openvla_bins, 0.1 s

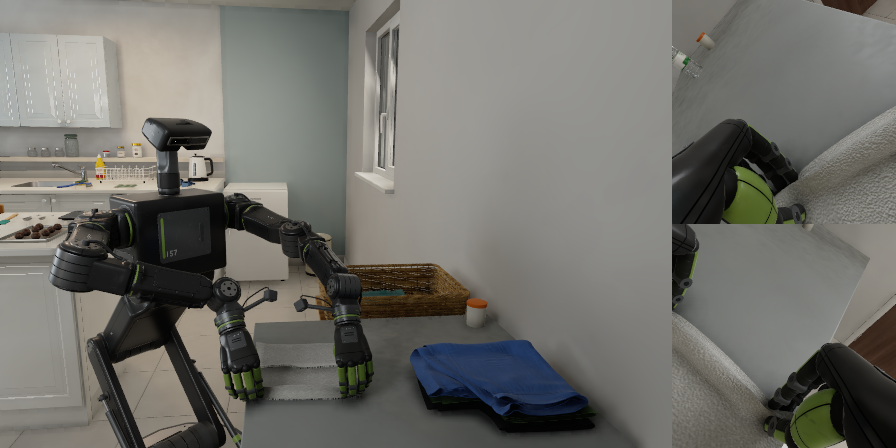R -169 358 997, 18 96 23, 33 16 -93, 5, tips 17 30 125, 22 49 125, 4 51 126, -12 48 122, -28 50 109. L 23 359 1013, 5 98 19, -9 -18 98, 19, tips 14 -19 124, 21 -54 126, 4 -53 125, -13 -49 122, -28 -50 109. Base. Camera 1369, 1 -98 -20

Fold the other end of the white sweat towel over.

128 128 128 128 128 128 0 129 135 126 127 125 127 128 128 127 128 128 128 128 128 128 128 128 128 128 128 128 47 128 128 128 128 129 127 128 129 128 128 128 128 128 128 128 128 128 128
